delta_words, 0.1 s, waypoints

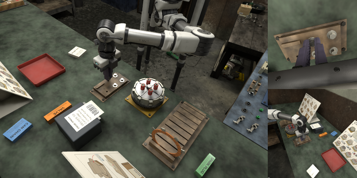R -77 560 578, 0 100 0, 65 0 76, 11. Base. Camera 610, 5 74 67, 100 -7 0

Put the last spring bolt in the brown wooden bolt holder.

R left 1 down 6 near 1 ccw 1 close 11 B500500500
